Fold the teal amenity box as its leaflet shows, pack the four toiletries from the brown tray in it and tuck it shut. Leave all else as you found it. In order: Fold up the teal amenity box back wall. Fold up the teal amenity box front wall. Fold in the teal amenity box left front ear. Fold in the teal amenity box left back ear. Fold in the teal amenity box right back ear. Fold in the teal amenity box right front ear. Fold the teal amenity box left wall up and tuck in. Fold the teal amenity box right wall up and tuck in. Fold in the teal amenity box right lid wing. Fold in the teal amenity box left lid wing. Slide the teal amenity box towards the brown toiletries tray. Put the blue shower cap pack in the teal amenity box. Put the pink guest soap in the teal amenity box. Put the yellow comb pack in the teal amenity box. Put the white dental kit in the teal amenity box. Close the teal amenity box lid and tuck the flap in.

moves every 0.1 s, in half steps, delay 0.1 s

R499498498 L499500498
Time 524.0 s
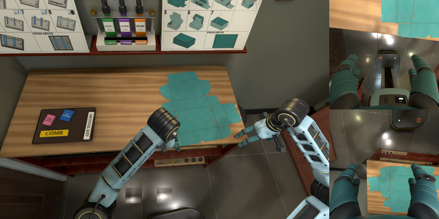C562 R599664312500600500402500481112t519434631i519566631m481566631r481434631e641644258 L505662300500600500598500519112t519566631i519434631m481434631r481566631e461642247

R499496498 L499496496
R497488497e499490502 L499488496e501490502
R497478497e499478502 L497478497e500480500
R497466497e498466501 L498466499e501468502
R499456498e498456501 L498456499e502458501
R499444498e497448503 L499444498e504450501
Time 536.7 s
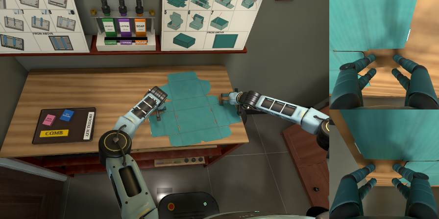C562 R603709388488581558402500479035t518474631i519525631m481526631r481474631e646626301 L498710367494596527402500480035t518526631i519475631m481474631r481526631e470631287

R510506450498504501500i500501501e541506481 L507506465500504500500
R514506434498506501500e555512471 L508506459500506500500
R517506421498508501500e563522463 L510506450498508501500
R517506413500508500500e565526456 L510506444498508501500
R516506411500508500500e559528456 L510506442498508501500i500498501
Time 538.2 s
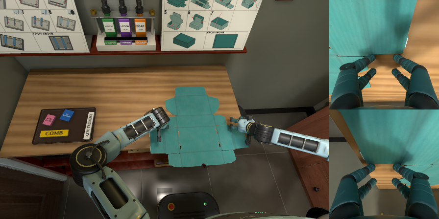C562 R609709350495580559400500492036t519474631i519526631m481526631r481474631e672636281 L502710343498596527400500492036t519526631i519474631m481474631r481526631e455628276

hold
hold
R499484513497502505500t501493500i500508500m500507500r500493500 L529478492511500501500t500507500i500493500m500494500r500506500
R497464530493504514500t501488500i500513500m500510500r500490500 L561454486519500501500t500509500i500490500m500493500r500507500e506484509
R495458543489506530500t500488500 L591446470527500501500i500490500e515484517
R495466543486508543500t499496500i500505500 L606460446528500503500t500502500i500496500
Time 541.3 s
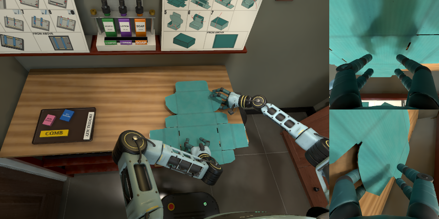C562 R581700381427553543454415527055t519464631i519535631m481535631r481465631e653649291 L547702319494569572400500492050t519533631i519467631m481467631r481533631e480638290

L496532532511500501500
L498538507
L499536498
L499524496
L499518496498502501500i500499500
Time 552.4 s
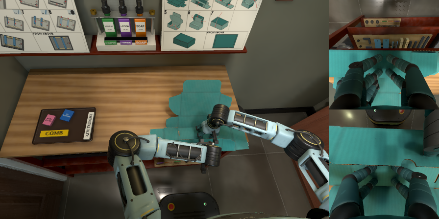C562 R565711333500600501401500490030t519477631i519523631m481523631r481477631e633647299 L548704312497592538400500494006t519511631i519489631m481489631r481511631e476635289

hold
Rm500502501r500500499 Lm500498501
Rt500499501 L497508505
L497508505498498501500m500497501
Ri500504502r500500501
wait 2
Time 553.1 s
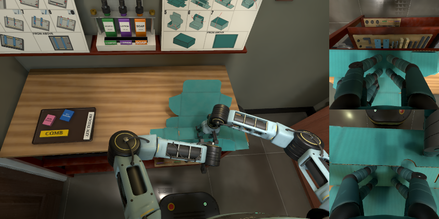C562 R565710333500600501401500490030t519477631i519523631m481523631r481477631e633647299 L549704312497593538400500493006t519511631i519489631m481489631r481511631e476635289

Rm500502500
L498504501m500497501
L498496492
Ri500505501 L501490479500500500500r500501500
Rt500499500 L501486465502500499500
Rm500501500 L503488454
Rr500499499 L503494450502498501500
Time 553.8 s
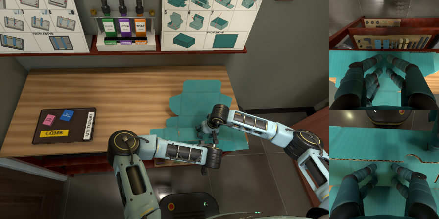C562 R565710333500600500401500490030t519477631i519523631m481524631r481477631e633647299 L549702309498592538400500493006t519511631i519489631m481489631r481512631e476634289

L492506446491500498500r500499500
Rm500500501 L469518444475500492500m500499500
L448522450463504478500
L439518462460508459500m500501499
Rm500499500r500500501 L438512475462510442500m500502499
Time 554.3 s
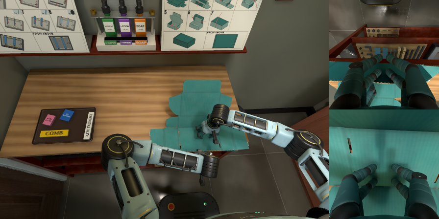C562 R565711333500600500401500490030t519477631i519523631m481524631r481476630e633647299 L545704297503596528400504494006t519511631i519489631m481487632r481511631e468636285

L438508485464508433500
L435506490473508428500
Rr500501500 L428506492485506425500
L425506497498500430500
L428506502506496443500
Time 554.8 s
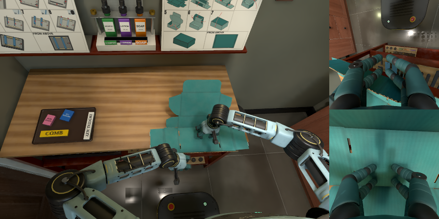C562 R564711333500600500401500490030t519477631i519522631m481524631r481476631e633647299 L532706292549587502413549495006t519512631i519489631m481489631r481511631e442631255

Ri500506501 L446506506506496461500
Rm500499500
L490502503
Ri500506502 L500502500499500498500
Rr500502500
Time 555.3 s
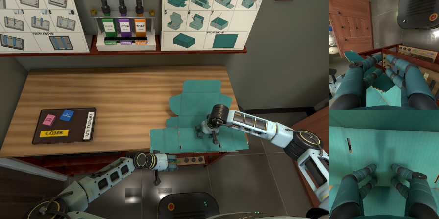C562 R564711333500600500401500490030t519477631i519523631m481524631r481476631e633647299 L522706293571570505430572495006t519512631i519489631m481489631r481511631e438629241

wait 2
Rt500500501i500507502
hold
Rm500498501
Rr500500501
Rr500499500
hold
R505516497
Rm500499500
Rt500501500
L496504507501502496500
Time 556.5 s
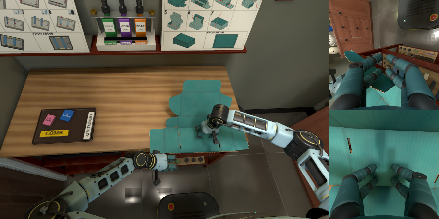C562 R564710333500600501401500489031t519477632i519524631m481523632r481477631e633647299 L522707293572569505431572495006t519512631i519489631m481489631r481511631e438630242

L488508516500504494500
Rm500498499 L481508530500502494500
Ri500505501 L480504542
Rt500500499 L485500555e509504533
Rm500499500 L496498565
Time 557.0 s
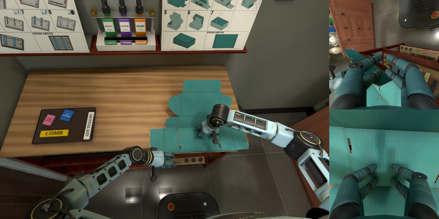C562 R565710333500600500401500489031t519477631i519524631m481522631r481477631e633647299 L519708297574567504433574496006t519512631i519489631m481489631r481511631e438631244

Rm500501500 L510494570
L525492566
Rt500500501i500504502 L540490558
Rm500502501 L550488549501500502500
Ri500502501m500500501r500501500 L549488537500500508500m500499501
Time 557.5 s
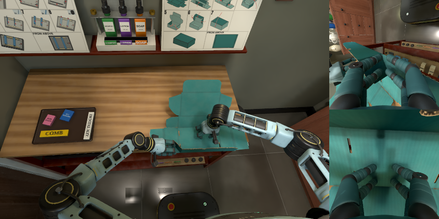C562 R564711333500600500401500490031t519477631i519524631m481522631r481477631e633647299 L521707311574567504433574496006t519512631i519489631m481490630r481511631e442633254

Rt500504499i500494499m500494499r500507499 L544490528500500516500
Rt500507498i500488497m500489497r500512497 L547492521501500518500m500498501
Rt500506499i500491498m500491498r500508498 L552494516501498518500i500496501m500499500e525482549
Rt500503499i500495499m500497499r500502499 L559498505500498515500i500494502e527482549
Rt500500501i500500501m500502501r500497501 L561500497i500494502
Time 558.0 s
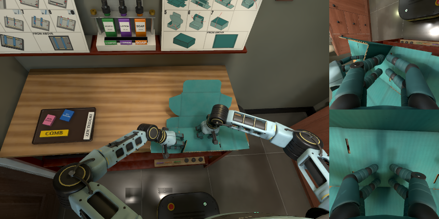C562 R564711332500600500401500489020t519481630i519517629m481515629r481485629e633647299 L531705318568574503426568496003t519512631i519493630m481489631r481511631e448632265

Rt500498501i500503501m500504501r500496501 L557504487i500494502
Rt500497501m500505501r500496501 L545506484501500502500
Ri500504501r500495501 L531506486
Rm500505501 L520504489i500498501
Rt500496502m500505502 L511502493i500501500
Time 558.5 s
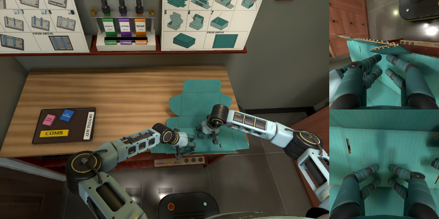C562 R564711332501600500401501490019t519482629i519517629m481516629r481484629e632647299 L542706316564576504424564496009t518512631i519487632m481488631r481511631e452631272

Ri500505502 Lt500499500i500503499
Rr500496502
hold
hold
Rt500496501r500497501 L464506505500500494500
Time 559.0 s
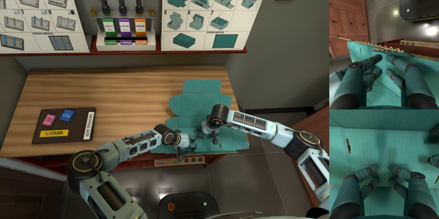C562 R564711332501600500401501490020t519482630i519518629m481517630r481481630e632647299 L544706315564576504424564496006t518511631i519489631m481488631r481511631e453631272

L427510513500500484500
Rm500504501 L393506511501500471500
L383498510503500462500
L376490532504500458500
Rr500497501 L375486568505498457500
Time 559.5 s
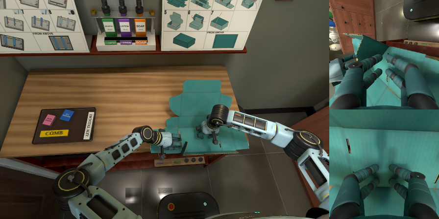C562 R564711332501600501401501490020t519481630i519517630m481518630r481481630e633647299 L523706318579562504438579496006t518510631i519489631m481488631r481511631e445637258

Rm500504501 L389488622506488466500e534550528
L414494661504478476500e568566563
L450498668503472487500e588562583
L481502650501472496500e595544587
L512500610502480501500
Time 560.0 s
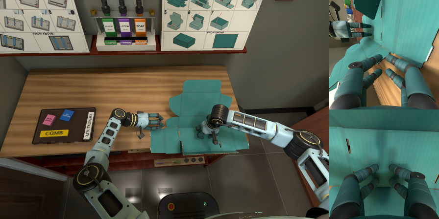C562 R564711332501600500401501490020t519481630i519517630m481518630r481481630e633647299 L505705347587547515454589492006t518510631i519489631m481488631r481511631e454647267

L532498574503488505500
L547498539504498507500
L552498516503506505500
L546500486501514502500
L530500465497516497500
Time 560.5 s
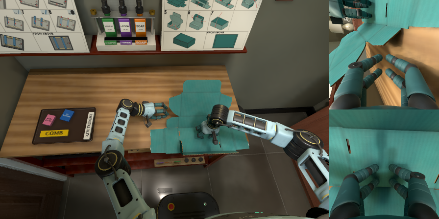C562 R564711332501600500401501490020t519481630i519517630m481518630r481481630e633647299 L513705359586548518452588493006t518510631i519489631m481488631r481511631e467650278

L508500450
L490500445497502497500
L487500433499492498500
L499500424499484498500
L520498425501476496500e430488413
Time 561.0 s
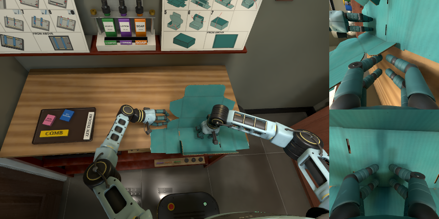C562 R564711332501600500401501490020t519481630i519517630m481518630r481481630e633647299 L513705348587547516453588492006t518510631i519489631m481488631r481511631e460651270

L539496434502470491500
L555496449502470491500
L563496463500474494500
L569494480499488498500i500499501
L569492495497502505500
